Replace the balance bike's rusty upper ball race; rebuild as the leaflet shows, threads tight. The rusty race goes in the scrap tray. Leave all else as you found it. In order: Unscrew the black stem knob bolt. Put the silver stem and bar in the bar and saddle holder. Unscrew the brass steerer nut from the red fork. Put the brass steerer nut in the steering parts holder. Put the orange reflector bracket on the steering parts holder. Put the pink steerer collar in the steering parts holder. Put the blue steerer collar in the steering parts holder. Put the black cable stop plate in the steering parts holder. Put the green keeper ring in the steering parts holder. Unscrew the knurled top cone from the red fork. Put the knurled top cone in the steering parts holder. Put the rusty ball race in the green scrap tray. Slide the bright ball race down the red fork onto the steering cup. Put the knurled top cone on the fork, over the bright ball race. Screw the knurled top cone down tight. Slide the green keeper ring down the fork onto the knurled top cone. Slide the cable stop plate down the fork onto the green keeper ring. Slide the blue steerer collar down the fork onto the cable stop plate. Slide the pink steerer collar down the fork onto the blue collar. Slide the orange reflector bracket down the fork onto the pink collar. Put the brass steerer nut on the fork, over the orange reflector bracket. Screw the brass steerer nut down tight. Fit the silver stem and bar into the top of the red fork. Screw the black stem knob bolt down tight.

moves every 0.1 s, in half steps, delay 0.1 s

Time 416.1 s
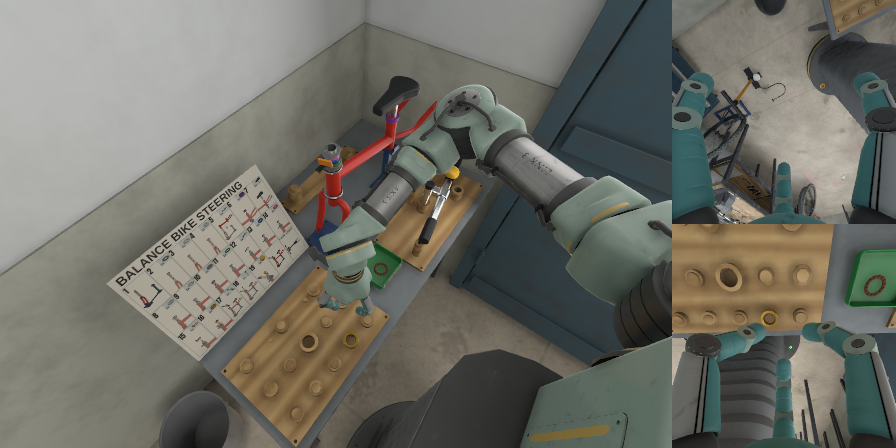C555 R500679318501600500594499534044t500470647i526515647m474515647e550590356 L422574206500600500556500583142t500582647i571459647m429459647e443539142

R511606444
R508592455498498500500
R506572471
R504554485
R503536494
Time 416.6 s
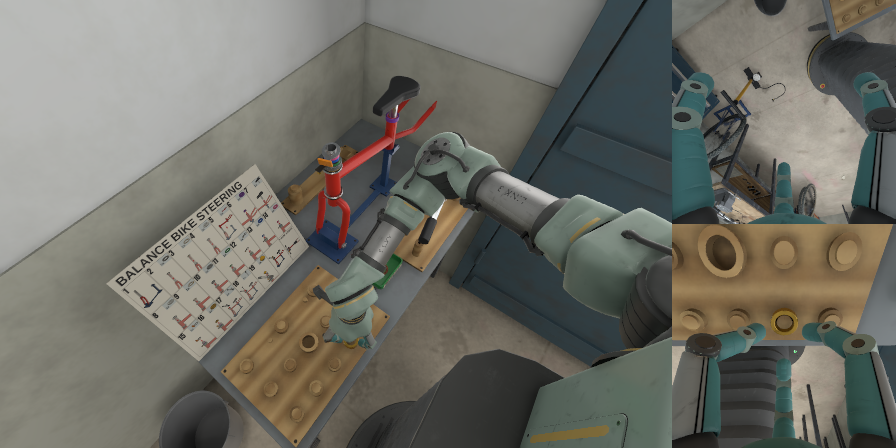C555 R501703306501600500593500536044t500470647i526515647m474515647e545607350 L422574205500600500556500583142t500582647i571459647m429459647e443539142

hold
R502504500
R502498502
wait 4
R502498502
hold
hold
R502510502e492500497
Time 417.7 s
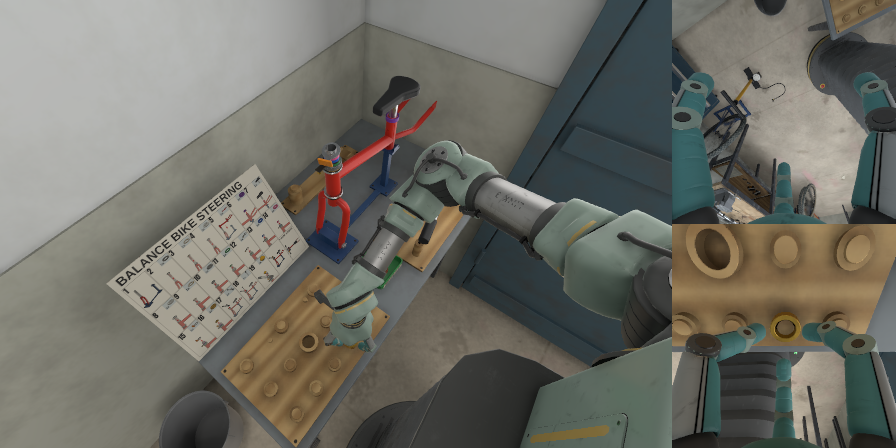C555 R501706306500600499593500536044t500470647i526515647m474515647e545611348 L422574206500600500556500583142t500582647i571459647m429459647e443539142

R503522504e491508493
R501530504e492516489
R503532504502500500500
R502526502
R504522499
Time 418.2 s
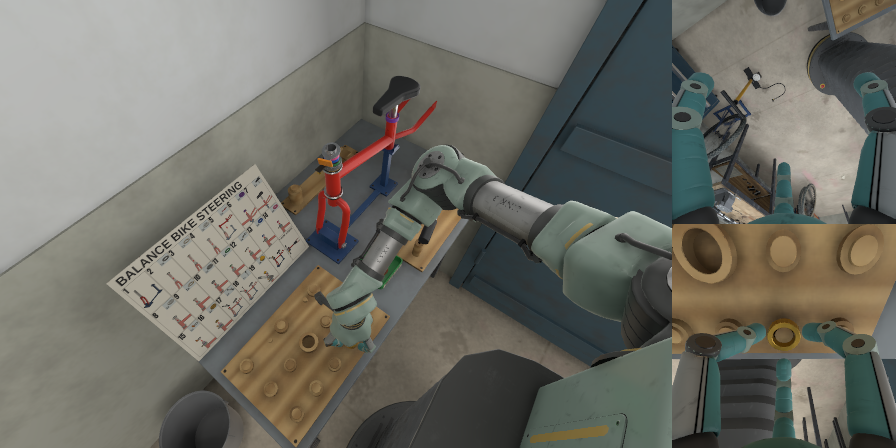C555 R501711307500600500593500536044t500470647i526515647m474515647e544613347 L422574206500600500556500583142t500582647i571459647m429459647e443538142

R502512500
hold
hold
Rt500504500i496497500m504498500
Rt500510500i495497500m505497500
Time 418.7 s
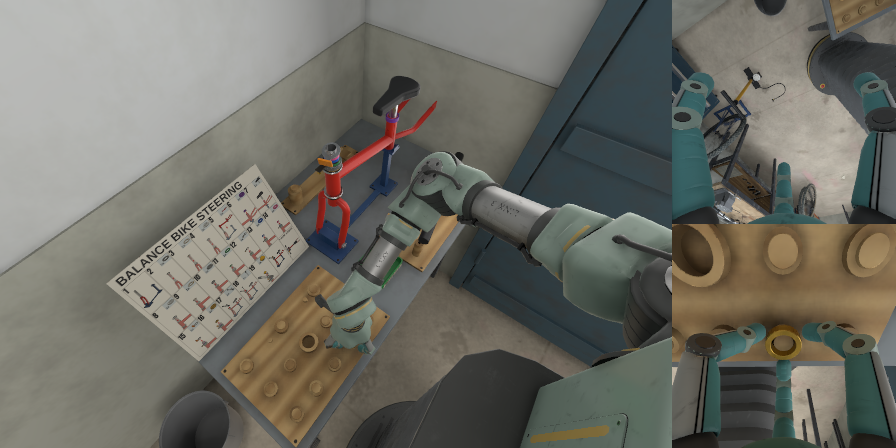C555 R501714306500600500593499536044t500470647i526515647m474515647e544615346 L422574205500600500556500583142t500582647i571459647m429459647e443539142

Rt500510500
Rt500505500i495497500m505497500
Rt500503499i494496498m506497498
Rt500512494i482489491m517490491
Rt500521489i473484483m527485483
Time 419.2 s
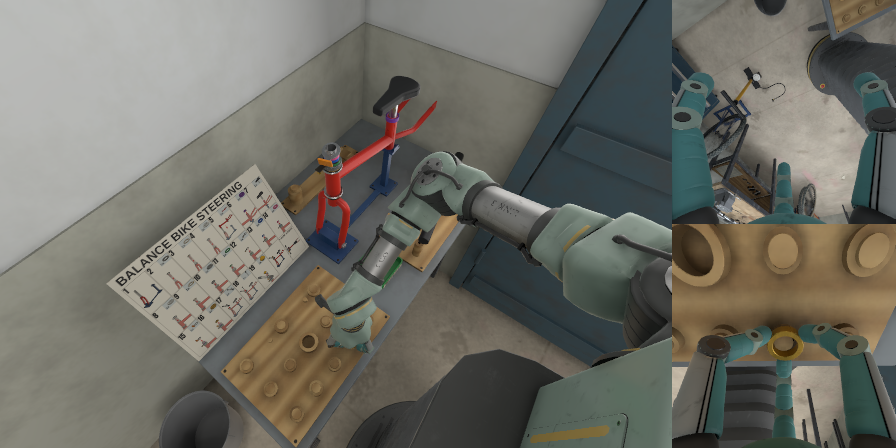C555 R501714306500600500593499536033t500477647i522513648m478513647e544615346 L422574205500600500556500583142t500582647i571459647m429459647e443539142

Rt500524487i470483480m529483481
Rt500523488i471484481m528484482
hold
hold
R502488500
R502478500
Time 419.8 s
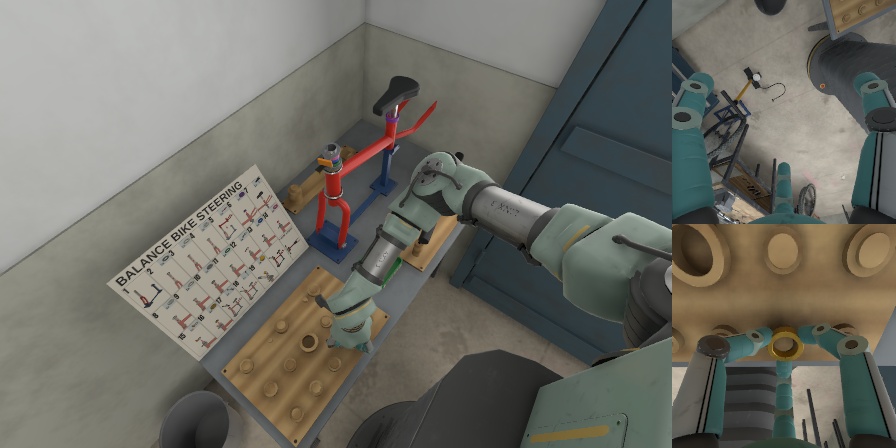C555 R501714306500600500593499536030t500478646i521512646m480512646e544615346 L422574205500600500556500583142t500582647i571459647m429459647e443539142

R502464500
R502454500
R501440506
R500428512
R498412527500498500500
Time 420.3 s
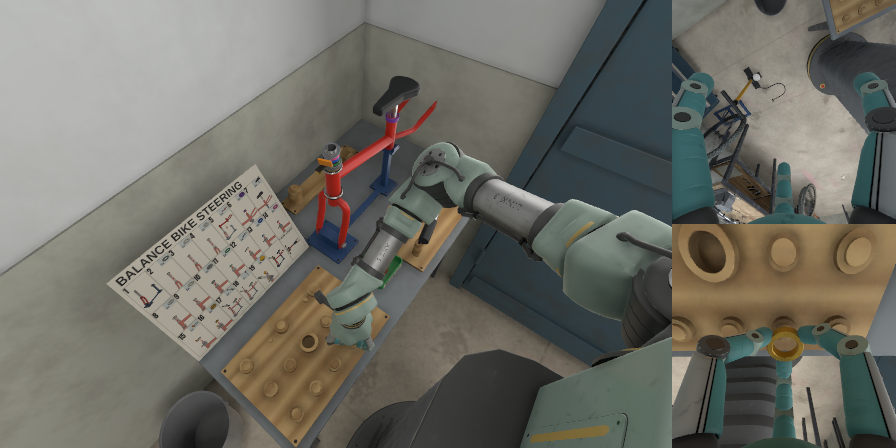C555 R501707307500600500593500536030t500478646i521512646m479512646e544610348 L422574206500600500556500583142t500582647i571459647m429459647e443538142

R497398539500496500500
R497388551
R496384557500496500500
R496382559498496500500
R496382559500496500500
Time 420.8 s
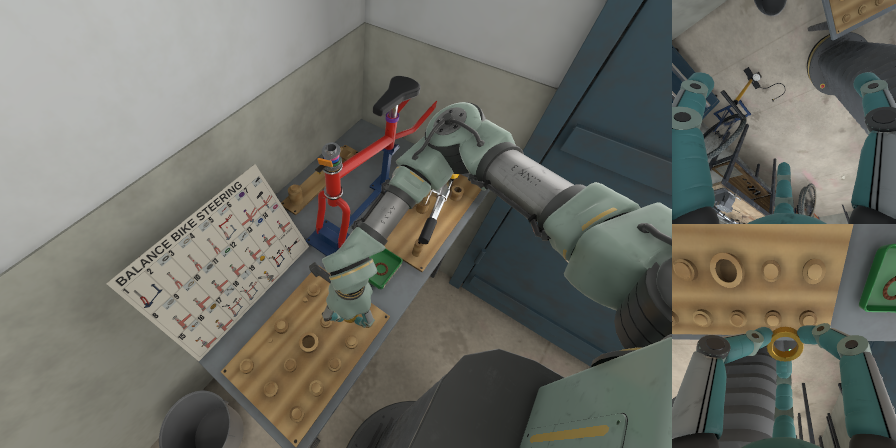C555 R500686315500600500592500538030t500478646i521512646m479512646e549595355 L422574206500600500556500583142t500582647i571459647m429459647e443538142

R496382559500496500500
R494382559500496500500
R494382559500496500500
R494384559500496500500
R494384559500496500500
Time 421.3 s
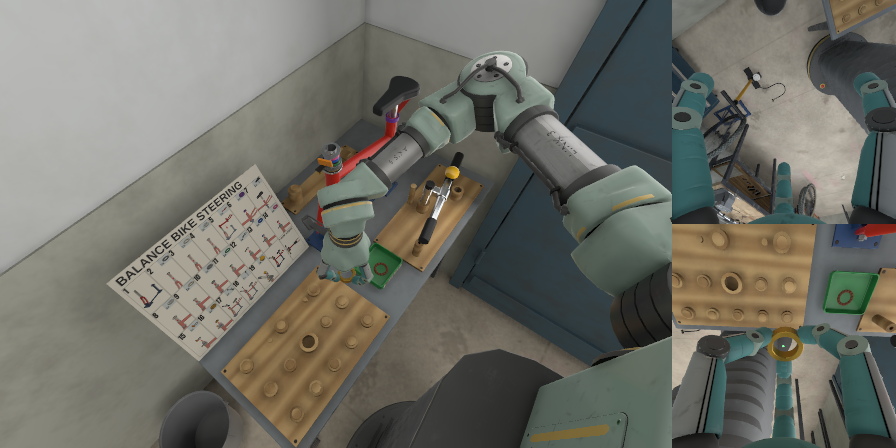C555 R499660328500600500591500541030t500478646i521512646m480512646e557577360 L422574206500600500556500583142t500582647i571459647m429459647e443539142

R494384561500496500500e522428499
R493386566500496500500
R493390572500496498500
R493398580500496498500
R492406588500494500500
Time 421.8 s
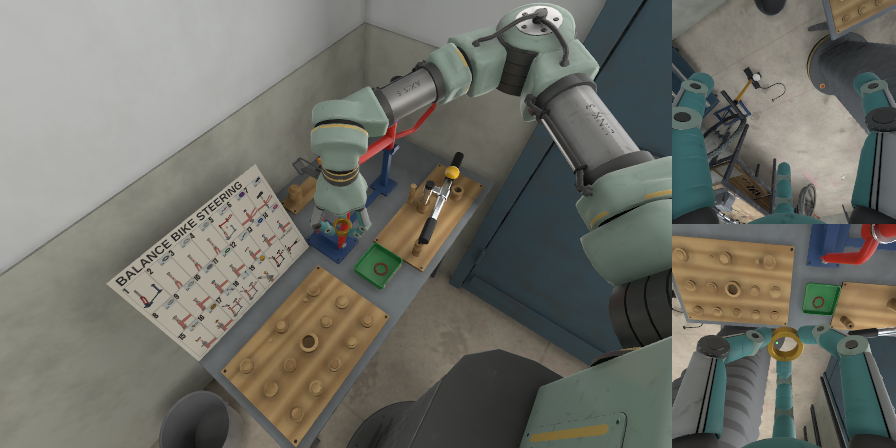C555 R497636342500600500590500544030t500478646i521512646m480512646e564562360 L422574206500600500556500583142t500582647i571459647m429459647e443539142

R489420598502494500500
R488434609
R487452617502496500500
R488468621500496500500
R487484617500496500500
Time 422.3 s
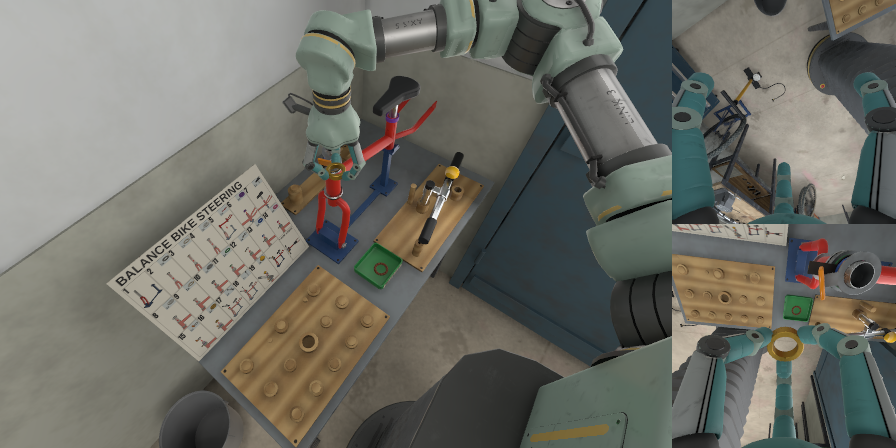C555 R494620361500600500589500547030t500478646i521512646m480512646e564554358 L423574206500600500556500583142t500582647i571459647m429459647e443539142

R488494607502496500500
R493508580
R497520551
R501528524
R503530508
